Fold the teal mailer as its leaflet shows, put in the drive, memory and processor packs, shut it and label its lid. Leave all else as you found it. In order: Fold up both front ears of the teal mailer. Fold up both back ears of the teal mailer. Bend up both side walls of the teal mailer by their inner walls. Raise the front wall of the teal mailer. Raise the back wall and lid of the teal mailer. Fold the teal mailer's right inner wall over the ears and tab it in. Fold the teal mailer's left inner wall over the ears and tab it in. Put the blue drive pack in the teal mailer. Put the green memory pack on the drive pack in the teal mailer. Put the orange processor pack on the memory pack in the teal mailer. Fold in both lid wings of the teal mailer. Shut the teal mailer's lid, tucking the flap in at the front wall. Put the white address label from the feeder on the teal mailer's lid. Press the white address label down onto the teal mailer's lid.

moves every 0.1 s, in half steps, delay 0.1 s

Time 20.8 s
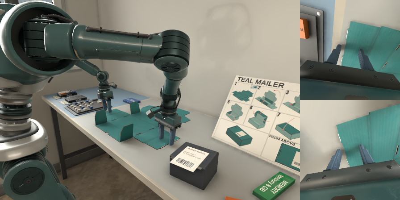C516 R513603439495600506435493575050e511507373 L430604534505600495565493425050e364508538

R500508502
L502508500498500500500
hold
hold
R495506509 L507506493
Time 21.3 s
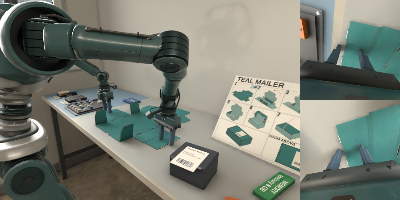C516 R513603439496600505435494575050e511507374 L430604534504600495565494425050e365508538

R492504513 L512504488
R489504518 L515502483
R485502521 L517502481
R487500516 L510500488
R491496510 L507496493
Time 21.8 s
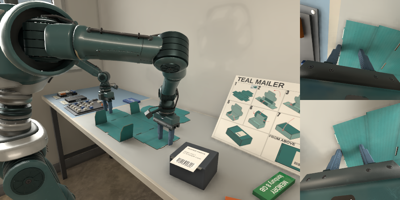C516 R512603441497600504435495576052e511507376 L432604532504600496566494425051e367508537

R492488512 L507486493
R492476513 L509476490
R488466514 L512468486
R487464516e502478500 L515464483e502480502
R483464521 L519464481e504478501
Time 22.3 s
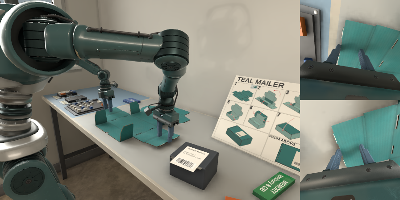C516 R511599441497600504435495576052e512504375 L432600531504600496566495425052e366505538

R482466523 L521466478
R478468526 L522468474
R480476526 L520476476
R495502507505498505500 L505502495495500495500
R512532486 L488532514493500495500
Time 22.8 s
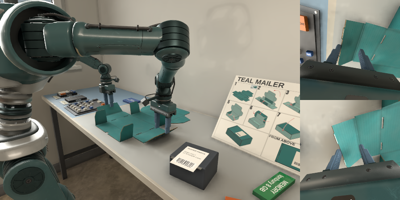C516 R509591444497600504435495576052e512501376 L435592528504600496566495425051e366502538

R520552476507500505500 L480552524493500495500
R517554479507500505500 L481554521495500495500
R510540486 L490540512497500496500
R502524498 L498524502
R493508509502500502500 L509508492498500498500
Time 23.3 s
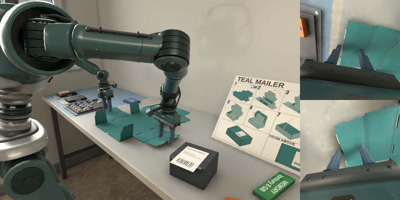C516 R513602440493599507435490575050e511506372 L431603533507600493565490425050e363508538

R490496514503500504500 L510496488495500497500
R488478514505500503500 L512478486
R488460514505500503500 L512460484495500497500e492478503
R483450519507500503500e503474493 L517450479495500495500e494474503
R482448523507500505500 L518448477495500495500e494476503
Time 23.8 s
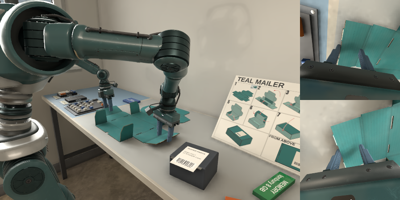C516 R511597442491599510435487575051e511504372 L433598530509599490565487425051e363505538

R480448526505500505500 L520448476493500495500
R478444528505500505500 L522446474493500495500
R473440533507500507500 L527442469493502493500
R470436537510500509500 L532436462490502491500
R465440542512500508500 L537438455488500492500
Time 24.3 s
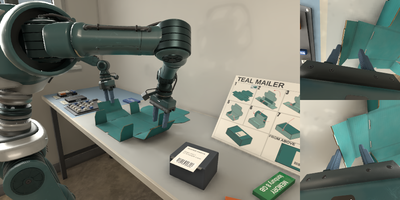C516 R505583449487598515436480574050e512499371 L438584524513598485564480426050e362500538

R461444547514500510500e500484510 L541442453488500490500
R458452552514500514500e500488514 L544452448486500486500
R455462556517500515500e501496516 L546462446481500485500
R451474559521500517500 L549474443479500483500
R449484561521500517500 L553484440479500481500e522508498
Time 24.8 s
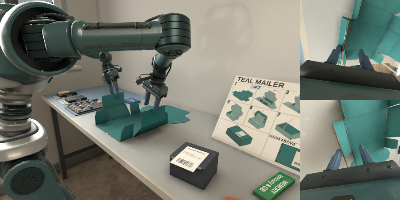C516 R494570462476593527439464570050e512497375 L450571511524593473561464430050e366500538

R449496561521500517500e500522526 L553496440481500483500e526514496
R449504559519500515500 L551502441483500485500
R456506552516500513500 L544508450486500486500
R466508538510500511500 L534510460488500490500
R487494516505500503500 L513494484495500497500
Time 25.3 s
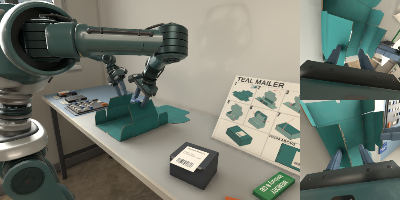C516 R481569476464584541445445563050e511503382 L462570496536584459555445437050e373505537

R505476495497500496500 L497476505502500502500
R519456481493500493500 L483456521509500507500
R524446474490500491500 L476446526512500508500
R520452476490500491500e500460488 L480452524510500509500
R513466482493500493500e499464494 L485466519505500507500
